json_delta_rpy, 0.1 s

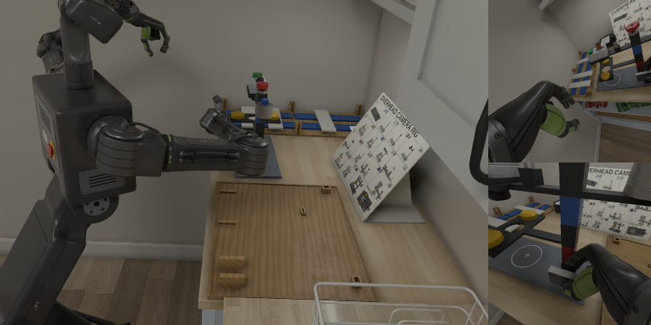R 555 95 963, 27 47 -84, 89 -45 3, 24, tips 14 24 124, 23 64 126, 4 62 125, -10 42 57, -22 41 52. L 372 379 1248, 16 3 -99, -98 -8 -17, 31, tips 15 -24 124, 23 -70 125, 6 -69 125, -10 -40 66, -21 -39 59. Base. Camera -238 -1120 1667, 49 74 -46, 85 -53 5

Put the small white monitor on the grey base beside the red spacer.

{"right": {"grip": 0.27, "thumb": {"thumb_x": 0.0, "thumb_y": 2.3, "thumb_z": -0.1}, "middle": {"middle_x": 1.4, "middle_y": -0.2, "middle_z": 0.1}, "ring": {"ring_x": 0.1, "ring_y": 0.2, "ring_z": 1.4}}}
